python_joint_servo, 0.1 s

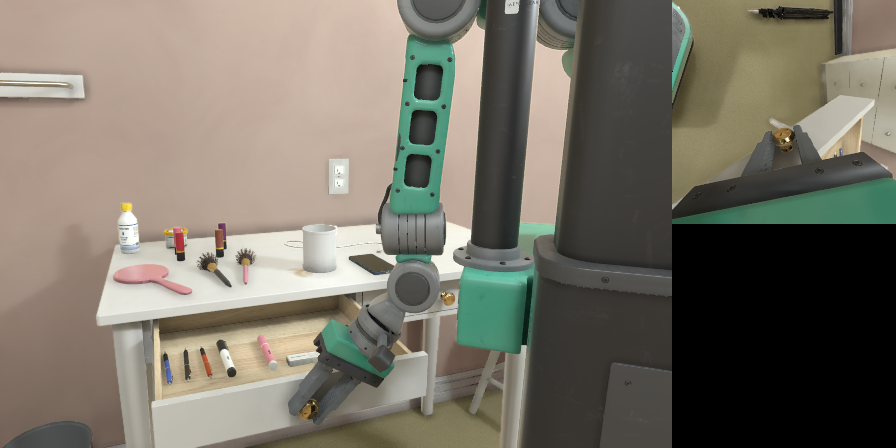R joints -97 33 42 108 -6 -39 -121, -19 408 683, -15 57 -81, -54 64 55, 34. Torso joints 541. Camera -627 146 1120, 92 33 -21, 34 -94 1
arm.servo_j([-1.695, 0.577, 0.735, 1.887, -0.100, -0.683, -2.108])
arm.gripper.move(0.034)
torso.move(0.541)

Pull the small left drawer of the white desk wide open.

arm.servo_j([-1.750, 0.570, 0.742, 1.903, -0.084, -0.693, -2.059])
arm.gripper.move(0.048)
